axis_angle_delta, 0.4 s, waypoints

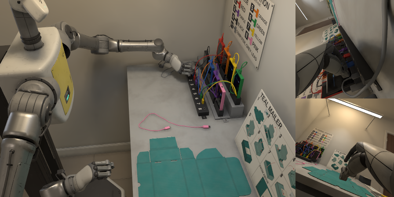R 274 -237 100, 84 31 -44, 47 -2 88, 9, tips 17 33 122, 18 68 124, 7 47 81, -11 44 71. L 735 426 62, 95 2 -33, -3 100 -4, 0, tips 19 -44 121, 19 -59 123, 7 -47 73, -11 -45 64. Base. Camera 398 -912 1025, 4 76 -65, 100 -8 -4

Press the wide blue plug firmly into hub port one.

right position: 0.1 0.0 0.0; rotation: -0.02 1.00 0.00 0.1; thumb: 0.0 0.0 0.0; index: 0.0 0.0 0.0; middle: 0.0 0.0 0.0; ring: 0.0 0.0 0.0
left position: 0.1 -0.1 -1.0; rotation: -0.01 0.94 0.34 0.3; thumb: 0.0 -0.2 0.0; index: 0.0 0.2 -0.1; middle: 0.0 -0.1 -0.2; ring: 0.0 -0.1 -0.1
base: 0.0 0.0 0.0
